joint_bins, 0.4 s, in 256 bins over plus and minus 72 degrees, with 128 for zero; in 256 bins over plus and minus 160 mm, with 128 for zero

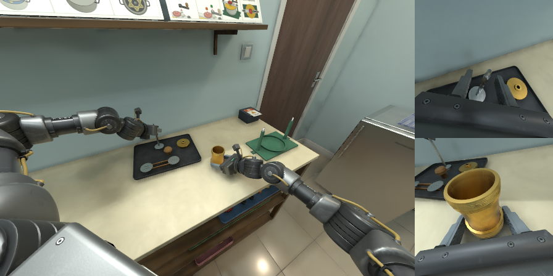R joints 61 5 -75 73 -27 -11 -120, 616 179 17, 33 83 -45, 93 -37 0, 73. L joints 110 77 -120 111 -35 -37 -57, 596 544 127, 79 21 -58, 26 -96 0, 46. Torso joints 682. Base. Camera 130 34 552, 73 31 -61, 39 -92 0

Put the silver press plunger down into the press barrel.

128 128 128 128 128 128 128 144 128 128 128 128 128 128 128 14 128 128 128 128
